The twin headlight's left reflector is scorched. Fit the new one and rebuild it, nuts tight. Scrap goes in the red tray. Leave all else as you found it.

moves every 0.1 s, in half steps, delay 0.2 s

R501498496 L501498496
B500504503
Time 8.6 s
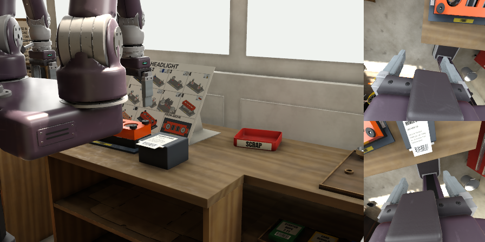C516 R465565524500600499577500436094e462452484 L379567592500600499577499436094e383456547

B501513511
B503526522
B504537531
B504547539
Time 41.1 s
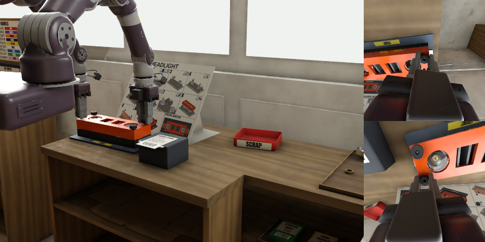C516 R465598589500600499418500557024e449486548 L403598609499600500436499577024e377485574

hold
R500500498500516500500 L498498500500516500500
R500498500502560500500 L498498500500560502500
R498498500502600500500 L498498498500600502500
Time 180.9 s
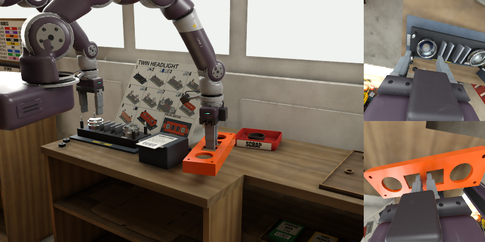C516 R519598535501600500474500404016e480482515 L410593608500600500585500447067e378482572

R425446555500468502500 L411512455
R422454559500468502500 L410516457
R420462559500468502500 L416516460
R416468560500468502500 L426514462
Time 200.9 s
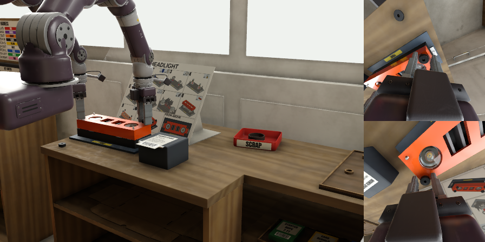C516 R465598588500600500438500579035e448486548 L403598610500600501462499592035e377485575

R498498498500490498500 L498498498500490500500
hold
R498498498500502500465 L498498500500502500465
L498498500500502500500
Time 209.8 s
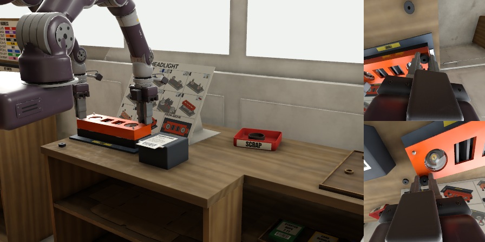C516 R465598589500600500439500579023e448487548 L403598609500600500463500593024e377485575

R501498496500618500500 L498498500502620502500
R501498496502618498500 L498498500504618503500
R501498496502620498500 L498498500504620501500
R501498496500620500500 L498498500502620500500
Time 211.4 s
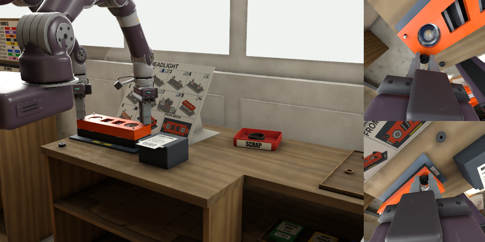C516 R465598589500600499521499402022e448487548 L403598609500600500494500400024e377485575

R499498496502620498500 L498498500504620501500
R499498496502618498500 L498498500504618501500
R499498496502620498500 L498498500504618501500
R498498498502618498500 L498498500504616501500
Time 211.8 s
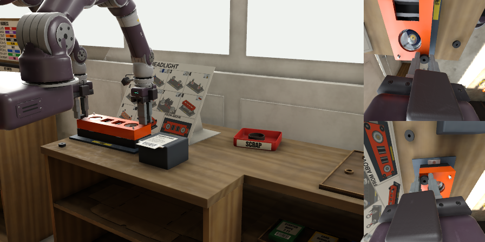C516 R465598589500600499445500416022e448487548 L403598609500600499425500434024e377486575

R498500498500618498500 L498498500504620501500
R498500498500616498500 L498498500502616500500
R498498498500584498500 L498498498502584500500
R498498498500534498500 L498498498502536500500
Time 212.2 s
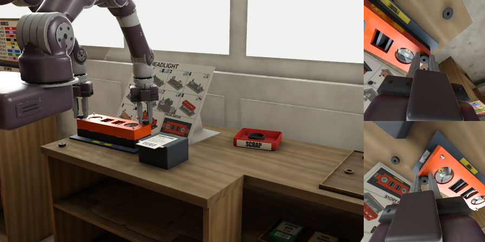C516 R465598589500600499400500501022e448487548 L403598609500600500404500527024e377486575

hold
hold
R498498498500500500513 L498498498500498500511
hold
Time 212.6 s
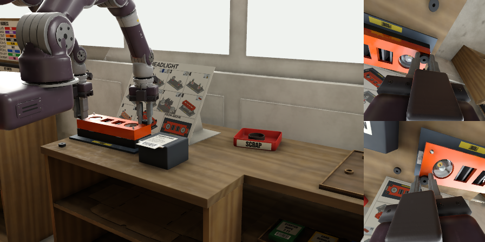C516 R465598589500600499401500516022e448487547 L403598609500600501409500542024e377485575

R500498498
hold
R500498500500486498500 L498500500500486500500
R498498500500440498500 L498500500500442500500
R498498498500400500500 L498498500500400500500
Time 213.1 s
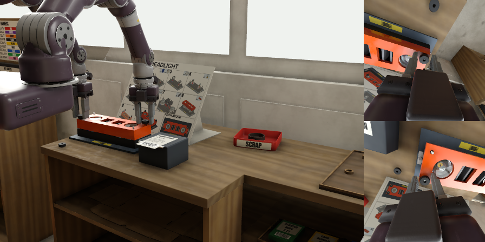C516 R465598588500600499401500515035e448487548 L403598609500600500409500541035e377486575

R498498498500384502500 L498498498500384498500
R498498498500382500500 L498498498500382498500
R498498498500382500500 L498498498498382500500
R498498498498382500500 L500498498498382500500
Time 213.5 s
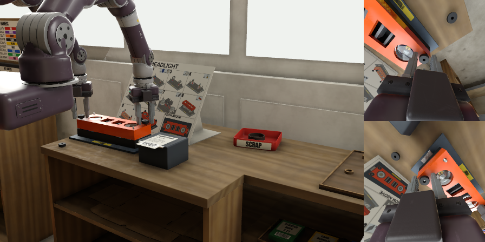C516 R465599588500600500417500445035e448487547 L403599609500600501405501469035e377485575

R500498498498382500500 L498498498500382498500
R498498500498382500500 L498498500500382498500
R498498498500380500500 L498498498498380498500
R498498498500382500500 L498498498498382498500
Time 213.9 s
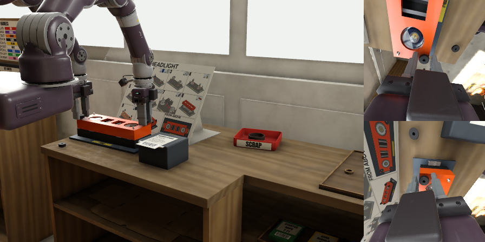C516 R465599588501600500491500400035e448487548 L403598609500600501464501407035e377485575

R498498498498382500500 L498498498498382500500
R498498498498382500500 L498498498498382500500
R498498498498382500500 L498498500500382498500
R498498498498382500500 L498498500500382498500
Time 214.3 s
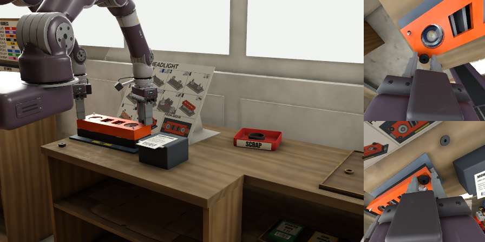C516 R465598588501600500573499431035e448487548 L403598609500600500551500414035e377486575

R498498498498382500500 L498498498498382498500
R498498500500384500500 L500498498498382498500
R498498500500384500500 L500498498500382500500
R500498498498382500500 L498498498500384500500
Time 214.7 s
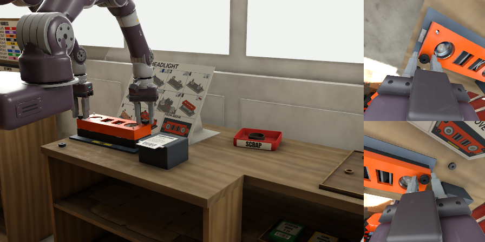C516 R465598588501600500599500514035e448487548 L403598609500600500599500487035e377486575

R500498498498382500500 L498498498500382498500
R498498498500382500500 L498498500500382498500
R498498498500380500500 L498498500500382498500
R498498498498382500500 L498498498500382498500
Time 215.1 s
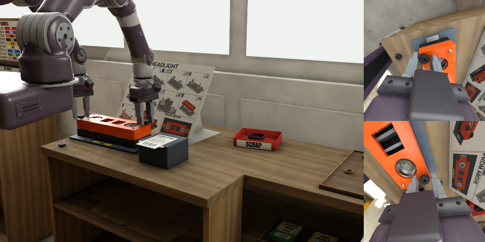C516 R465598589500600499551500586035e448487548 L403598609500600501572500569035e377486575

R498498498498382500500 L498498498500382498500
R498498498500382500500 L498500498500382498500
R498498498500382500500 L498498500500380498500
R498498500500398500500 L498498498498396498500
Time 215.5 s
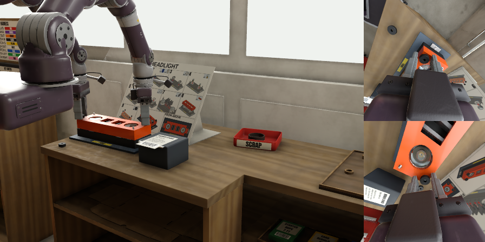C516 R465598588500600499465501594035e448487548 L403598609500600501492499600035e377486575

R498498500500442500500 L498498498500442498500
hold
R500498498500498500500
hold
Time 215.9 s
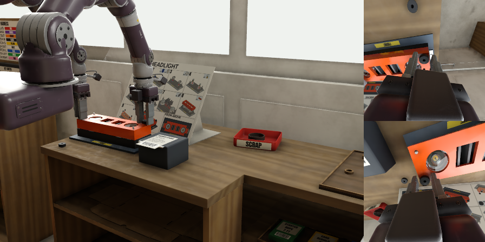C516 R465598588500600499419501559035e448487548 L403598609500600501437500578035e377486575

R498498498
R498498498500500500465 L500498498500500500465
hold
L498498500
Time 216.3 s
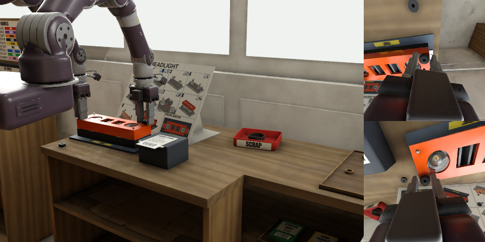C516 R465598588500600499418501558035e448487548 L403598609500600501437499578035e377485575

hold
R500498498500516500500 L498498498500516500500
R500498498502560498500 L498498498500560502500
R500498498502600498500 L498498498500600502500
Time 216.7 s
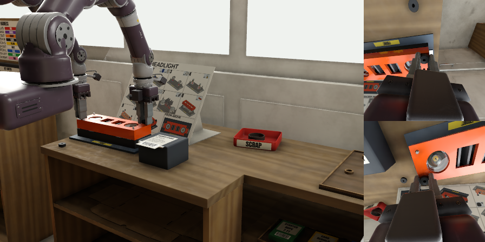C516 R465598588500600499419501559024e448487548 L403598609500600501438500578023e377485575

R500498498502616500500 L498498498502614502500
R500498498502620500500 L498498498502618500500
R501498496502618500500 L498498498502618500500
R501498496502618500500 L498498498502618502500
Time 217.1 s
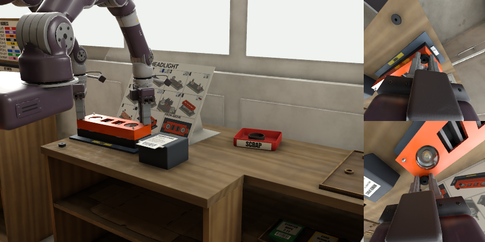C516 R465598589500600500479501598024e448487548 L403598609500600500507500600023e377486575

R501498496502618500500 L498498498502618502500
R501498496502620500500 L498498498502618502500
R501498496500620498500 L498498498502618502500
R501498496500622498500 L498498498502620502500
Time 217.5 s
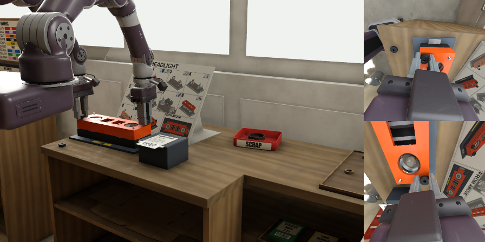C516 R465599589500600500562500578024e448487548 L403598609500600500582500558023e377485575

R499498494502618498500 L498498498502618502500
R499498494502618498500 L498498498502618502500
R499498494500618500500 L498498498502618502500
R499498494500618500500 L498498498502618502500
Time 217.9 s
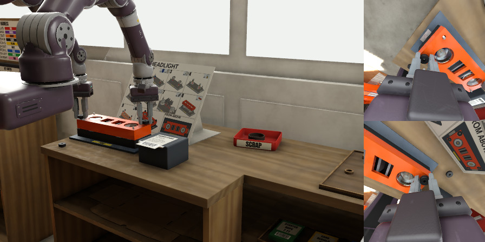C516 R465599589500600500600500499024e448487548 L403599609501600500596499471023e377485575

R499498494500622500500 L498498498504620503500
R499498496500620500500 L498498498504620503500
R499498496502618500500 L498498498504618503500
R497498495502620500500 L498498498504618503500
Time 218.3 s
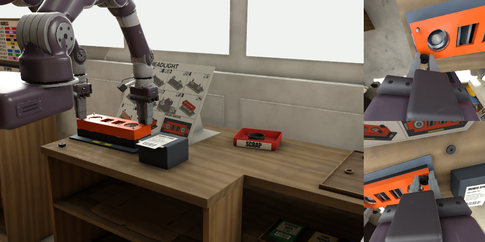C516 R465599589500600499562499421024e448487548 L403599609501600500538500407023e377485575

R497498495502620500500 L498498498504618503500
R497496495502618500500 L498498498502616500500
R499496496502620500500 L498498498502620500500
R498496498502618498500 L498498498502620500500
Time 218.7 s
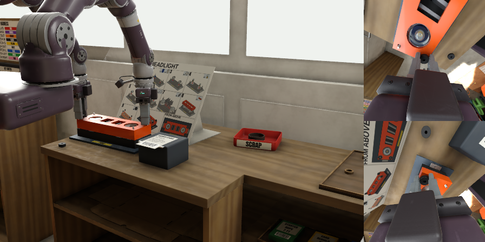C516 R465599589500600499478499403024e448487548 L403599609500600500452500412022e377486575

R498496498502618498500 L498496500502618500500
R498496498502620498500 L498496500502618500500
R498496498502618498500 L498496500502618500500
R498496498502604498500 L498496500504604501500
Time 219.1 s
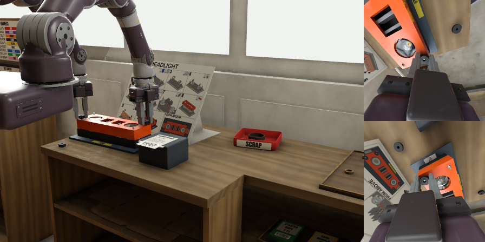C516 R465599588500600499410500457024e448487548 L403599609500600500401500484022e377486575

R498496498502558498500 L498496500504558501500
hold
hold
R498496498500500498511 L498496498502500500513
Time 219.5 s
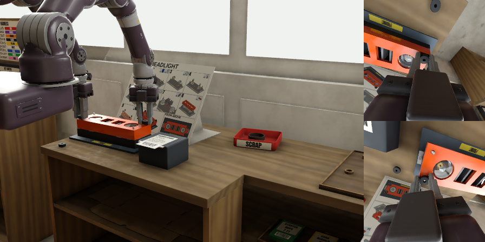C516 R465599588500600500401500515024e448487547 L403599609501600500409500541022e377486575

hold
hold
hold
R500498500500498500500 L498500500500498500500
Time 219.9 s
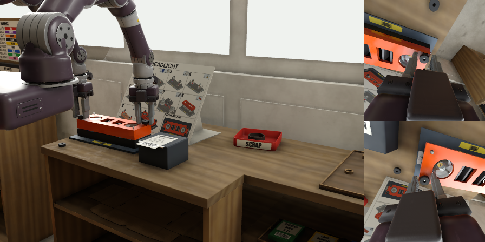C516 R465598588500600500401500516035e448487547 L403598609500600501409500542035e377485575

R500498500500464500500 L498500500500464500500
R500498498498416500500 L498498500498416500500
R498498498498388500500 L498498498498390500500
R498498498500382500500 L498498498500384498500
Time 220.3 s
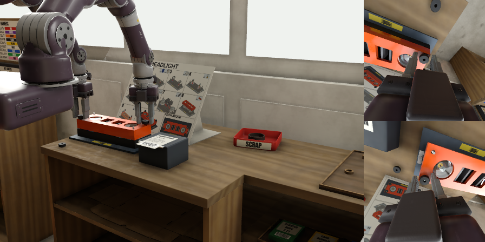C516 R465598589500600500400500496035e448487548 L403599609500600501403500523035e377485575

R498498498500382500500 L498498498500380498500
R498498498498382500500 L498498498498382500500
R498498498498380500500 L498498498498382500500
R498498500500382502500 L500498498500380498500
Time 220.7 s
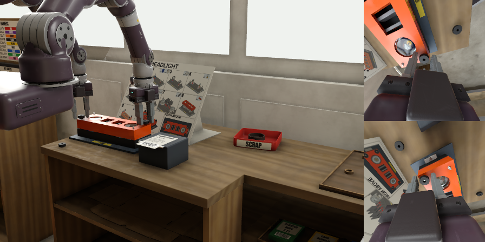C516 R465598588501600500440500420035e448487548 L403598609500600501420501440035e377486575

R498498498500382502500 L500498498500380498500
R498498498498382500500 L498498498498382498500
R498498498498382500500 L498498500498382498500
R498498498500382500500 L498498500498382500500
